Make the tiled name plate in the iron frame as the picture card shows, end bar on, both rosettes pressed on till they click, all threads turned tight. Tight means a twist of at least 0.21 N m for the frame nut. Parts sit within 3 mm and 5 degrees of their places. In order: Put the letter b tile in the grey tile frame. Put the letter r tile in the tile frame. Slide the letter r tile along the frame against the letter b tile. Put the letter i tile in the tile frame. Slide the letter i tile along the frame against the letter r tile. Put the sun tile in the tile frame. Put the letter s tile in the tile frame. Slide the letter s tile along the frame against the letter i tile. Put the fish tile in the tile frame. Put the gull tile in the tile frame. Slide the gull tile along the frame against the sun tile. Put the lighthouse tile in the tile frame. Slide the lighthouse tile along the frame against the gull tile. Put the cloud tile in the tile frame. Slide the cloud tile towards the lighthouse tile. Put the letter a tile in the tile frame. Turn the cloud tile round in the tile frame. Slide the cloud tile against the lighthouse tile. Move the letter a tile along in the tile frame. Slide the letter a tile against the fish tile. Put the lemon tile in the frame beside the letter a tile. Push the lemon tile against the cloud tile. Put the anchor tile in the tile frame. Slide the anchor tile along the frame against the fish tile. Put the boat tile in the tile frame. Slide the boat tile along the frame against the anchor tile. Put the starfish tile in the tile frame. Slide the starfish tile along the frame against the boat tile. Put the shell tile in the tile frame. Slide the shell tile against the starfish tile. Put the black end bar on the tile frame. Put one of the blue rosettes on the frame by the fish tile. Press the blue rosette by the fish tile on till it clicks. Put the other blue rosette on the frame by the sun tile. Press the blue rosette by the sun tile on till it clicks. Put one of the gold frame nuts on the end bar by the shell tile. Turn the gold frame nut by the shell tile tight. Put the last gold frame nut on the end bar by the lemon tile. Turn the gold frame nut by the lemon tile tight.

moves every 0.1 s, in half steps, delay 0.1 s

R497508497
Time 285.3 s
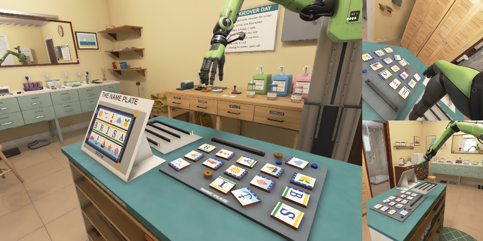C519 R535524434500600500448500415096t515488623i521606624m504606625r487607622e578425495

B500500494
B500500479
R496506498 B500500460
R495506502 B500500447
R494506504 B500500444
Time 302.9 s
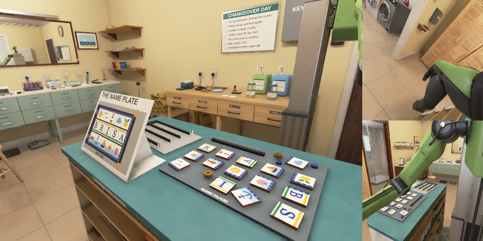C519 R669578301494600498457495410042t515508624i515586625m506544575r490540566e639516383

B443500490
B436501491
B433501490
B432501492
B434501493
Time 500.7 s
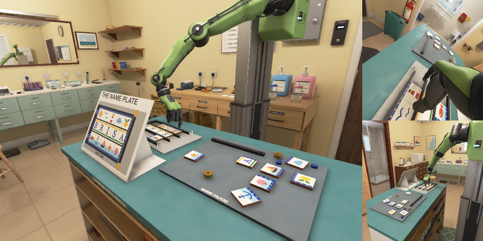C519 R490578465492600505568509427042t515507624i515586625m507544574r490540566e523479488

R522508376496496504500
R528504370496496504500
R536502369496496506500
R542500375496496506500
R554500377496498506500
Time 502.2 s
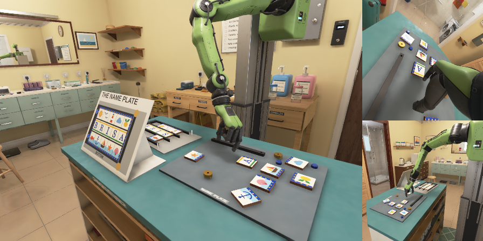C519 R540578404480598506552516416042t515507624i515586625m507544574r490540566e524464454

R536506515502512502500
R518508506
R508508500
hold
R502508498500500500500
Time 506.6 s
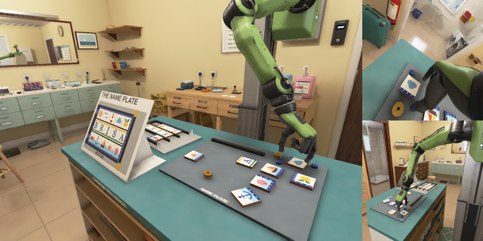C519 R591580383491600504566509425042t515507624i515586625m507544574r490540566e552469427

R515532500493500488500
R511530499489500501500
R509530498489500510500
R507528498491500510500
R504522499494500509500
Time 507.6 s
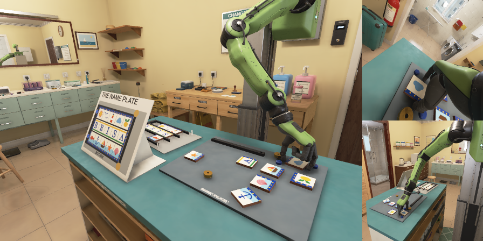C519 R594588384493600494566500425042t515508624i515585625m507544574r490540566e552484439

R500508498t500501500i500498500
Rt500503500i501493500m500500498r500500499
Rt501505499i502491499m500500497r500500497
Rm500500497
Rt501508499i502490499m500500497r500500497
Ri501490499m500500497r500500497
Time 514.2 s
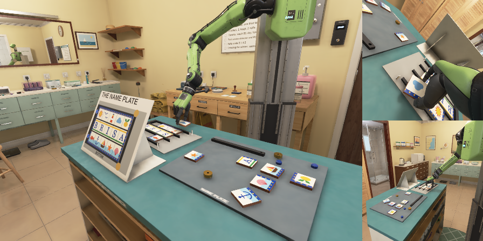C519 R499577471485599507446498416033t516514624i515580625m507545563r490543555e526483544

R518502432496530504500
R531498416496532502500
R539494413497528497500
R537494433498520496500
R526498458500510497500
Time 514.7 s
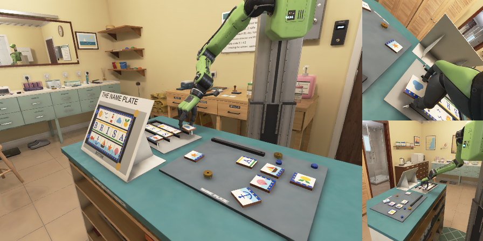C519 R506576452486599507427495432033t516514624i515580625m507545563r490543555e538504536

R514502483
R507504496500502500500
hold
hold
hold
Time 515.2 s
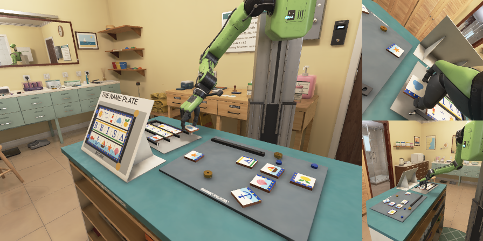C519 R508576449488599508425496434033t516514624i515580625m507545563r490543555e541509532

hold
hold
R506506503
hold
R507506501500500500500
R506504500
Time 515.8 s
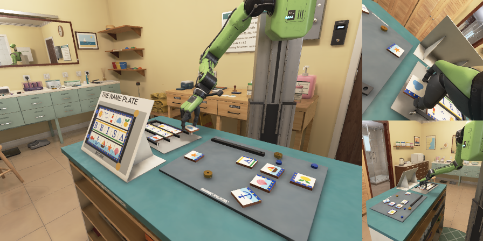C519 R508576449488599508425496434033t516514624i515580625m507545563r490543555e541509532

hold
hold
R497526506503502500500
R492546511506502497500
R493552510
R497542506
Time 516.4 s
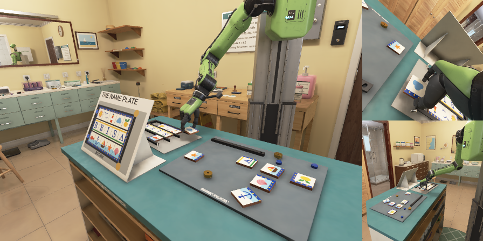C519 R507580450489599511424498435033t516514624i515580625m507545563r490543555e543510531

R502534504500500497500
R501528501497502497500
R501522501
R501516501
hold
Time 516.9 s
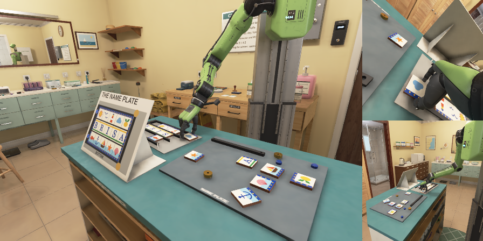C519 R506588451492599510424500435033t516514624i515580625m507545563r490543555e545513529

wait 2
Rt500504500i500496500
Rt500499500i500499500
Rt500498500i500501500
Rt500497500i500503500
Rt500497500i500504500
Rt500495500i500505500m500499503r500499503
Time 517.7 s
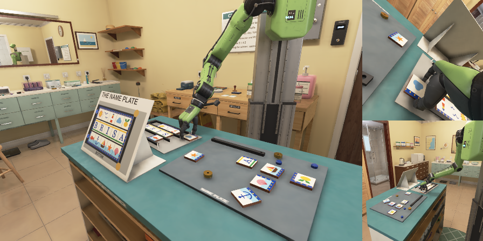C519 R506588451492599510424500435036t516512624i515581625m507545563r490543555e546513529

Ri500503500m500499506r500499505
Rt500498500r500499506
Rm500500506r500499505
Rm500500506r500499505
R503498500r500499504
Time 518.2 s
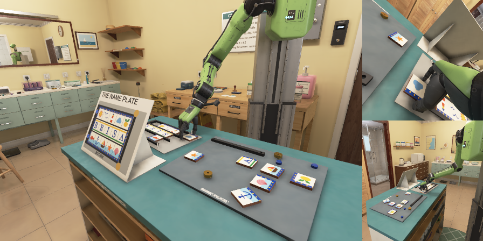C519 R506588451492599510424500435042t515507624i515586625m507544569r490542561e546513529

R504488498500498503500r500499503
R513484493506498503500
R525488488511500500500
R539494482516500498500
R546500481517500494500
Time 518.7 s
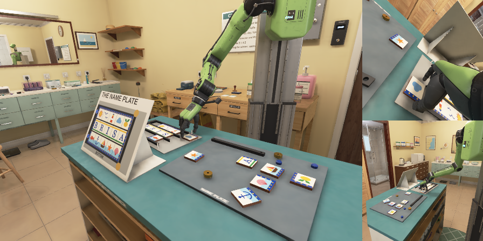C519 R508585451491599514424502435042t515508625i515586625m507544574r490540566e546513529

R550500476517500494500
R550500479517500491500
R546506483517500491500
R538516492517500491500
R523520502514498494500
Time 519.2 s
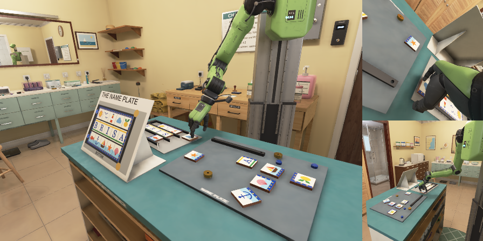C519 R519584447497596528425516436042t515508625i515586625m507544574r490540566e553519521

R506516508510496498500
R493510513506498503500
R486506514503498503500
R486504514503498503500
R489504512503498503500
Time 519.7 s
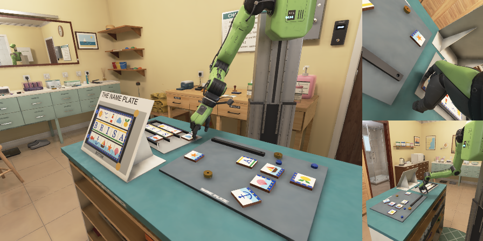C519 R520586449497593536426522436042t515508625i515586625m507544574r490540566e554520519

R495504509503500503500
hold
hold
R501506504i499496501
Ri499495501
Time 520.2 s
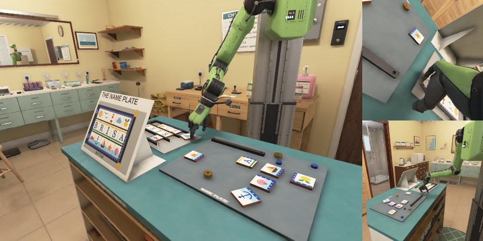C519 R518586451495593537427522436044t515508625i516589625m507544574r490540566e553520520

R501506504
Ri499494500
R497506511
R488506519506500503500i499493500
R475508534509500505500
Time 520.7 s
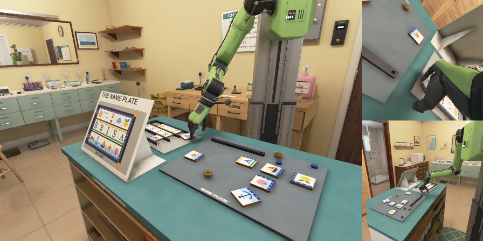C519 R517586451495593537427521435044t515508624i516590626m507544574r490540566e552519520

R463508550511500508500i497489500
R456510566513500510500i497486500
R449510576516500510500i495486499
R452510573516502510500i495485499
R460510562513504507500i494484499
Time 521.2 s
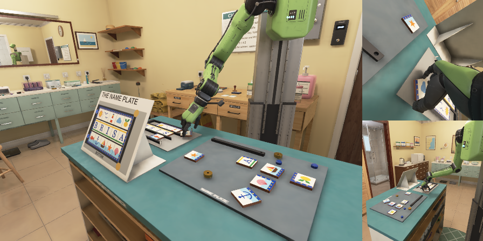C519 R508585460486589543428520434045t515508624i519591625m507544574r490540566e547515525

R477498541507504507500i496487500
R485482530507504507500i495493500
R486470520504504507500
R487464507500502508500i497502500
R479480505497496509500i501508501
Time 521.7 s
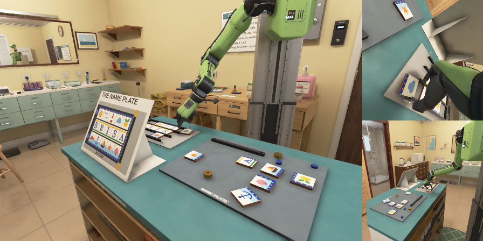C519 R502581469482586547426519435037t515508625i514576625m507544574r490540566e542510530

R455496504495490511500i501509501
R428508509492482512500i502506500
R411510515488474513500
R410508525485470510500
R414504532486470506500
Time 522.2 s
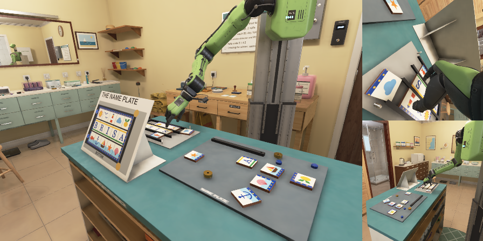C519 R485579470467587537436508424042t515508625i515585625m507544574r490540566e535502534

R429502534489470503500
R438498535490470499500
R450500541491470495500
R459502546491470492500
R473504551491472486500
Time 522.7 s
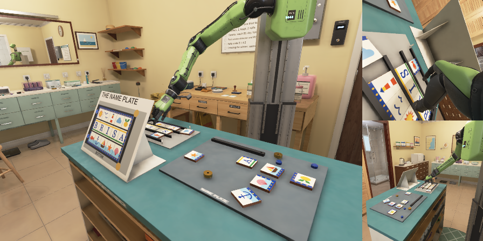C519 R468579479460590518458500409042t515508625i515586625m507544574r490540566e525487539

R487504560493474482500
R501506571494474477500
R516510582495476473500
R532510594497480469500
R546510608496484466500
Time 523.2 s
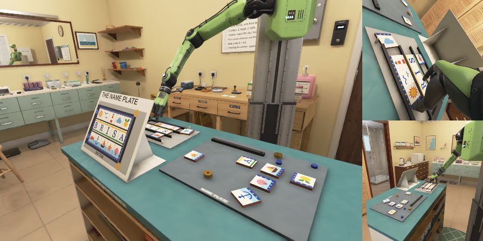C519 R469579497476597505480500402042t515508625i515586625m507544574r490540566e522478542

R555506613496490463500
R560500613496492463500
R553494592498494470500
R538496564498498479500
R521500536500500486500
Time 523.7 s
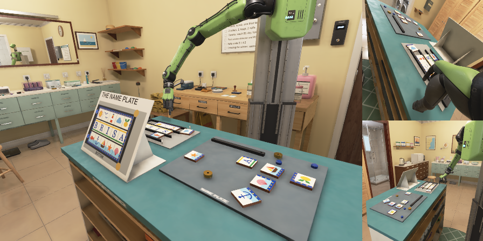C519 R484578524503600502489502401042t515508625i515586625m507544574r490540566e524474549

hold
hold
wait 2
R497508500
hold
hold
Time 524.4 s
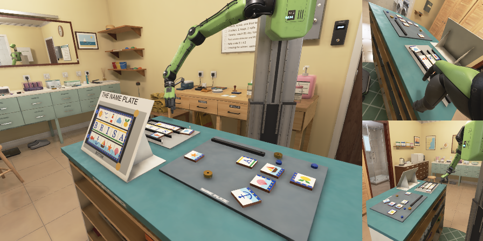C519 R486577527508600502489503401042t515508625i515586625m507544574r490540566e525473551

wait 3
B500500504
B500500513
B500500523
R496508496 B500500533
B500500542
B500500551
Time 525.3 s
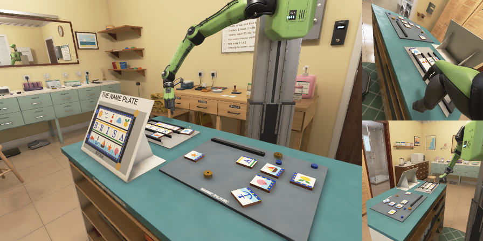C519 R486577519508600502494502400042t515508625i515586625m507544574r490540566e523473545

R496506498 B500500558
B500500565
B500500571
R498508497 B500500577
B500500581
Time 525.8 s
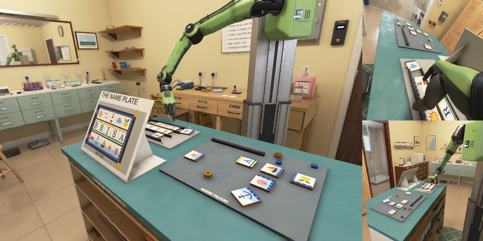C519 R488577486507600504516503401042t515508625i515586625m507544574r490540566e519473520

B500500583
B500500585
B500500586
B500500586
B500500585
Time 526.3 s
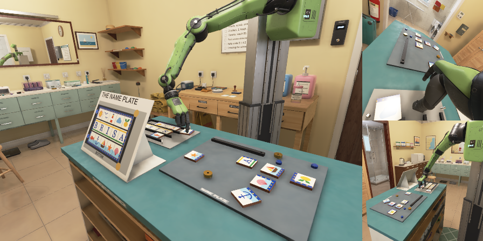C519 R503577444506600506544503410042t515508625i515586625m507544574r490540566e522473485

B500500582
B500500578
B500500573
B500500566
R496508498 B500500560
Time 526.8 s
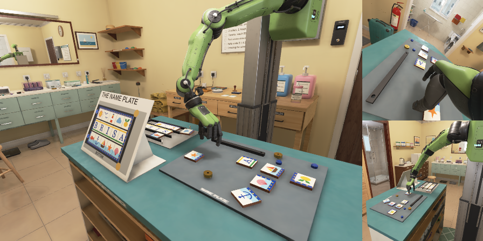C519 R526577411504600507566503425042t515508625i515586625m507544574r490540566e535473453

B500500553
R496508499 B500500545
R496508499 B500500535
B500500526
B500500516
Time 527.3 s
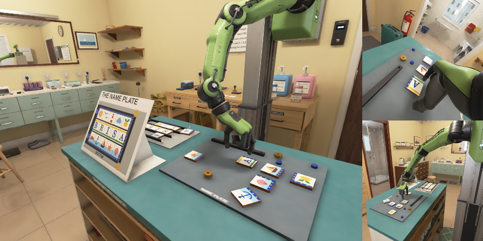C519 R549577391502600508580503440042t515508625i515586625m507544574r490540566e548473436

R494508499
hold
hold
hold
hold
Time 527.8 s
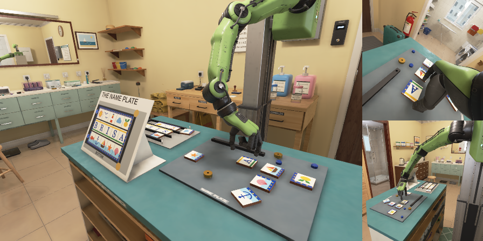C519 R552577389502600508582503442042t515508625i515586625m507544574r490540566e550473434

hold
hold
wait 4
R508524502498506499500
R516540509497514497500
R516546509494514498500
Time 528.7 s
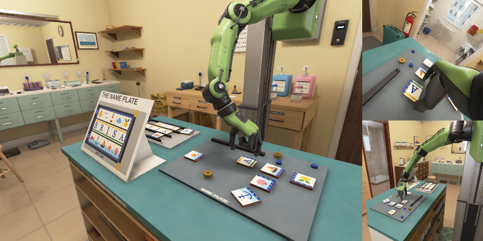C519 R552578389502600507581502441042t515508625i515586625m507544574r490540566e550474435

R512540503493510502500
R508536500493504504500
R504534499492502506500
R501530498494500507500
R499522498495500505500
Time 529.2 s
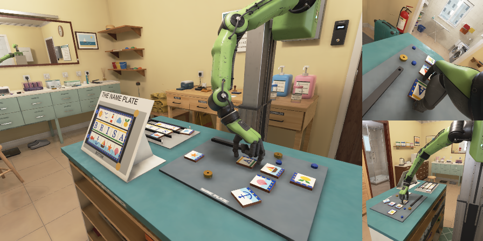C519 R556586391501600501576500435042t515508625i515586625m507544574r490540566e550480440

hold
R497512497499500502500
hold
hold
Rt499501500
Ri499501500
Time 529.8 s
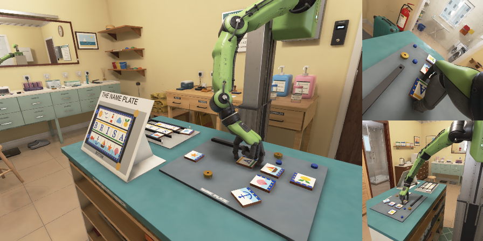C519 R556588391499600499576500435042t516507624i515585625m507544574r490540566e550481441

Rt499505500i500495500
Rt499512500i499489500
Rt500504500i500495500
Rt500509500i501491500m500500497r500500497
R497514497t500509499i501491499
Rm500500497r500500497
Ri501491499m500500497r500500497
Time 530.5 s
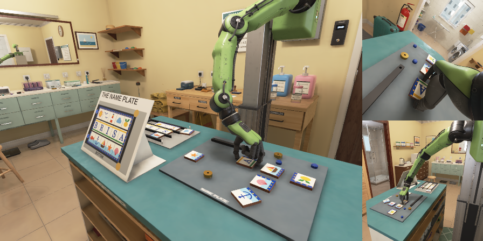C519 R556588390499600499576500435036t515511624i515582625m507544572r490540564e550481441

Rt500509500i501491500m500500497r500500497
hold
Rm500500497r500500497
hold
Rt500510499i501491499m500500497r500501497
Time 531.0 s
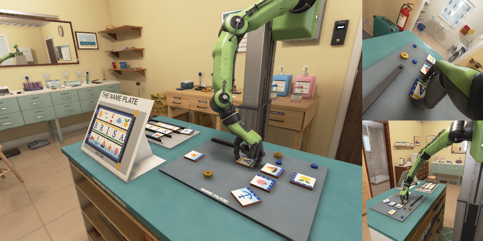C519 R556588390499600499576500435034t515512625i515579625m507544568r490540560e550481441

hold
Rm500501497
Rr500501499
hold
R496512499
R497500497505498497500r499501499
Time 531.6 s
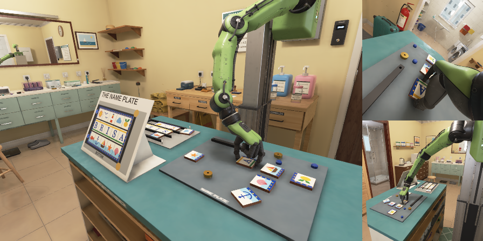C519 R556588390499600499576500435034t515513624i515579625m507545563r490542556e550481441

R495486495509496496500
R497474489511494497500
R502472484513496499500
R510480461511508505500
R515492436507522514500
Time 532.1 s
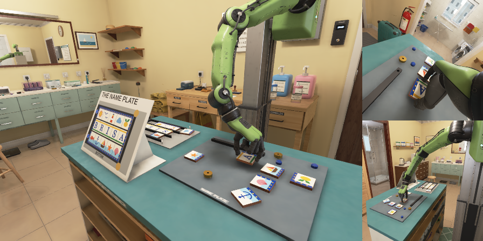C519 R556582389501600506578503437033t515513624i515579625m507545563r489543555e550475436

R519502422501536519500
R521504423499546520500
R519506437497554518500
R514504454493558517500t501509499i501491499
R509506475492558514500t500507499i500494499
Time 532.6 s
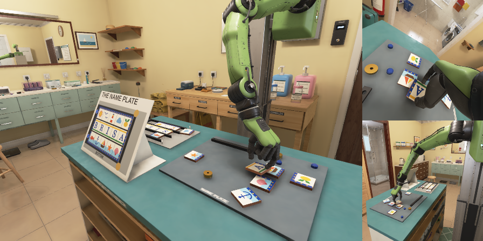C519 R560580373489599510552514416023t515520624i516572624m507545563r489543555e552469426

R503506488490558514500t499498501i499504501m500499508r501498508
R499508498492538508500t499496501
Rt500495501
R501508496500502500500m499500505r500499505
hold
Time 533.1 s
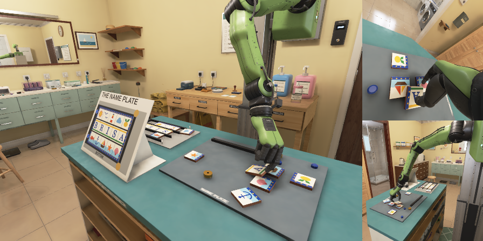C519 R560579371484598509516512402024t515520624i515574625m507544570r490541563e553467424

hold
R499510496501496498500t500494500i500505500
R496512493501492496500t500488500i500511500
R488514491503482490500
R482512489502474486500
